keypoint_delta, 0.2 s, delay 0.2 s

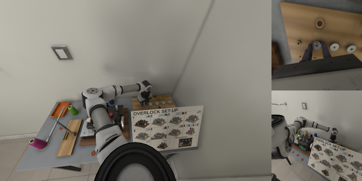R 73 688 489, 0 100 0, 89 0 47, 30. Base. Camera 716, 0 72 69, 100 0 0

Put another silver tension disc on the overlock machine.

R499487499526500513474500486
